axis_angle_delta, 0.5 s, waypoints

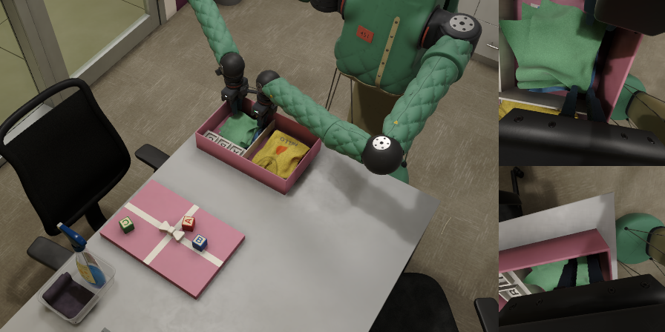R 484 -372 807, 1 9 -100, -100 0 -1, 19. L 484 -258 806, 0 -10 -100, -100 0 0, 18. Base. Camera 1670 474 2324, -51 -34 -79, -56 83 1

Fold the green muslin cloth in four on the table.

right position: 0.3 0.1 4.5; rotation: -0.62 0.78 0.08 0.3
left position: 0.3 0.0 4.5; rotation: 0.90 0.42 -0.06 0.5; gripper: 2.1
base: 0.0 0.0 0.0
